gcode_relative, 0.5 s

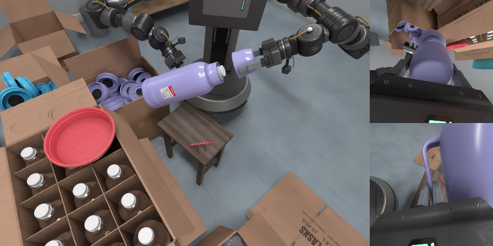R 462 -112 653, 38 72 -58, 90 -13 42, 9. L 526 91 808, 10 -88 -47, 96 -5 29, 91. Camera 1130 4 1277, -55 -12 -83, -19 98 -1

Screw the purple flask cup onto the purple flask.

T1 G91 G1 X0.0 Y0.0 Z0.0 A0.0 B0.0 C0.0 S0.4
T2 G91 G1 X6.1 Y-40.8 Z-23.5 A0.2 B0.7 C-0.9 S81.3
